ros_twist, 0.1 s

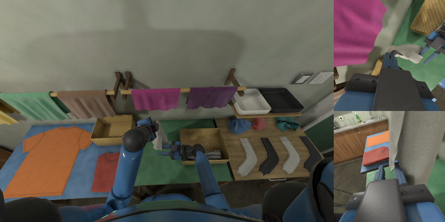R 403 22 952, 17 95 -25, 98 -18 0, 30. L 455 46 1159, 70 -21 -69, -72 -25 -65, 2. Base. Head -3 52. Camera 106 -4 1704, 62 -3 -78, -5 -100 0

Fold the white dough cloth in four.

right_twist: {linear: {x: 0.000, y: 0.000, z: 0.000}, angular: {x: 0.00, y: 0.00, z: 0.00}}
right_gripper: {position: 0.030}
left_twist: {linear: {x: 0.000, y: 0.000, z: 0.000}, angular: {x: 0.00, y: 0.00, z: 0.00}}
left_gripper: {position: 0.000}
cmd_vel: {linear: {x: 0.000, y: 0.000}, angular: {z: 0.00}}
head: {pan: 0.00, tilt: 0.00}
